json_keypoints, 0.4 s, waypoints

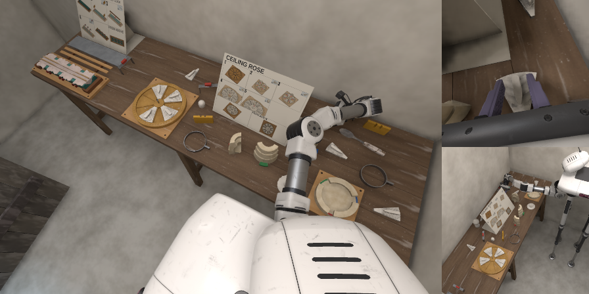R 887 61 57, 3 66 -75, 100 -4 0, 38. Base. Camera 158 106 965, 36 29 -89, 50 -86 -7
{"arm": {"points": [883.3, -18.4, 146.9, 857.9, 62.3, 57.0, 915.7, 59.8, 57.0]}, "base": [0.0, 0.0, 0.000]}

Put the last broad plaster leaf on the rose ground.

{"arm": {"points": [879.8, -14.2, 121.7, 855.9, 66.9, 31.8, 913.6, 63.4, 31.8]}, "base": [0.1, 0.3, 0.000]}
